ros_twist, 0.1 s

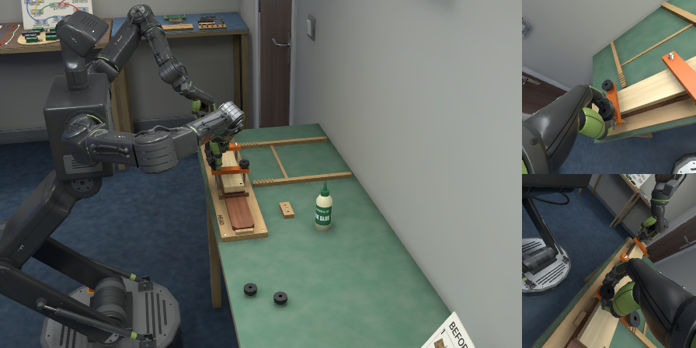R 403 -162 105, 0 -1 -100, -20 98 0, 24, tips 13 26 124, 24 65 125, 6 66 125, -9 40 58, -21 40 53. L 406 158 105, -1 0 -100, -98 -21 1, 7, tips 16 -38 122, 23 -61 125, 6 -59 123, -10 -41 57, -21 -41 52. Base. Camera 234 -1685 916, 17 86 -48, 98 -20 0

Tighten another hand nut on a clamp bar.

right_twist: {linear: {x: 0.007, y: -0.004, z: 0.001}, angular: {x: -0.01, y: -0.04, z: -1.61}}
right_gripper: {position: 0.009}
right_thumb: {thumb_x: 0.000, thumb_y: 0.000, thumb_z: 0.000}
right_index: {index_x: 0.000, index_y: 0.000, index_z: 0.000}
right_middle: {middle_x: 0.000, middle_y: 0.000, middle_z: 0.000}
right_ring: {ring_x: 0.000, ring_y: 0.000, ring_z: 0.000}
right_little: {little_x: 0.000, little_y: 0.000, little_z: 0.000}
left_twist: {linear: {x: 0.003, y: 0.004, z: -0.006}, angular: {x: -0.01, y: 0.00, z: -1.59}}
left_gripper: {position: 0.011}
left_thumb: {thumb_x: -0.001, thumb_y: 0.016, thumb_z: 0.002}
left_index: {index_x: 0.000, index_y: 0.000, index_z: 0.000}
left_middle: {middle_x: 0.000, middle_y: 0.000, middle_z: 0.000}
left_ring: {ring_x: -0.009, ring_y: -0.019, ring_z: 0.001}
left_little: {little_x: -0.003, little_y: -0.008, little_z: 0.013}
cmd_vel: {linear: {x: 0.000, y: 0.000}, angular: {z: 0.00}}
